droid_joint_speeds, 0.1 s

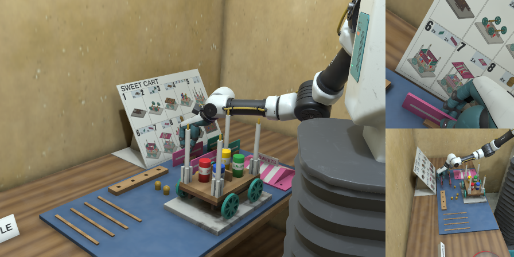R joints 11 37 66 31 -45 20, 472 -555 57, 6 10 -99, 87 -49 0, 0, tips 15 40 124, 24 54 126, 7 54 125, -9 40 58, -21 40 53. Torso joints 448. Base. Camera 210 748 617, 18 -92 -34, -98 -20 3

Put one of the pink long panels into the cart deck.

[-0.05, 0.04, 0.07, 0.02, -0.02, 0.04, 1.00, 0.000, 0.000, 0.000, 0.000, 0.000, 0.000, 0.000, 0.000, 0.000, 0.000, 0.000, 0.000, 0.000, 0.000, 0.000, 0.000, 0.000, 0.000, 0.00]
